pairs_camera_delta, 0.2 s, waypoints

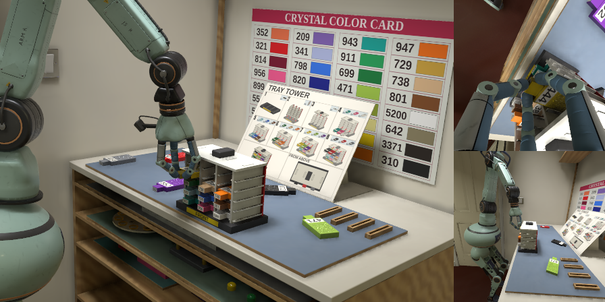R -116 52 1350, 6 94 35, 75 -27 60, 17, tips 0 -10 143, 19 7 146, -18 6 146. Base. Camera 527, 5 -96 -26

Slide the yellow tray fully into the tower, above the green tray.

position x=+2 y=-1 z=+2 rotation rx=+0.0 ry=-0.1 rz=-0.2 grip=+11 thumb thumb_x=+0 thumb_y=-10 thumb_z=+1 index index_x=+5 index_y=+4 index_z=+0 middle middle_x=-5 middle_y=+4 middle_z=+0 | base forward=+0 left=+0 turn_left=+0.0
